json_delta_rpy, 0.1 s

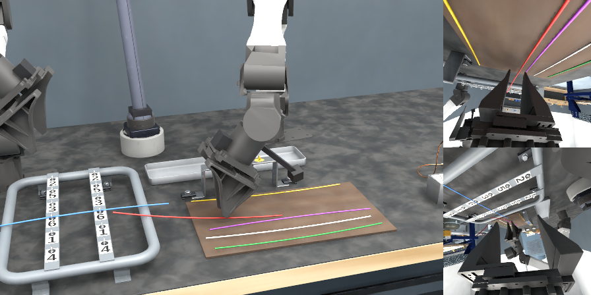R 198 -241 993, 16 61 -78, -94 34 7, 75. L 387 49 882, -9 -60 -79, 99 -12 -2, 27. Camera 1214 -282 1377, -86 34 -39, 37 93 -2

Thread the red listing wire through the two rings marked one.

{"left": {"position": {"x": 0.5, "y": -0.4, "z": -0.6}, "rotation": {"roll": 0.0, "pitch": -0.3, "yaw": -0.5}}}
